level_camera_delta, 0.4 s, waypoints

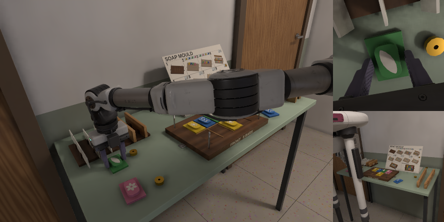R -201 425 533, 1 100 1, 81 -1 59, 50. Base. Camera 445, -3 44 90, 100 7 0

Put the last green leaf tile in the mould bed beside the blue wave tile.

R500502500500500500470 B500500500
